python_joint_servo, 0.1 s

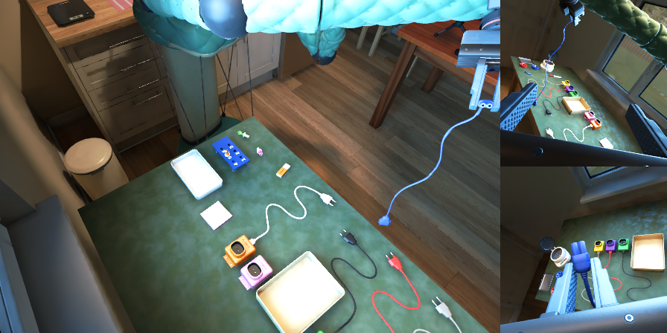R joints 109 21 -101 64 -132 109 117, 1038 -266 569, 32 -80 -51, -94 -19 -30, 19. L joints 33 19 -11 143 -129 74 23, 613 76 505, 65 -76 -7, -73 -64 24, 110. Torso joints 674. Camera 1000 -828 914, -39 45 -80, 75 66 1
right.servo_j([1.902, 0.373, -1.757, 1.116, -2.297, 1.901, 2.041])
right.gripper.move(0.019)
left.servo_j([0.583, 0.332, -0.184, 2.503, -2.253, 1.291, 0.408])
left.gripper.move(0.110)
torso.move(0.674)

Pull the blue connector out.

right.servo_j([1.967, 0.390, -1.823, 1.123, -2.247, 1.881, 2.024])
right.gripper.move(0.009)
left.servo_j([0.585, 0.332, -0.183, 2.503, -2.252, 1.293, 0.410])
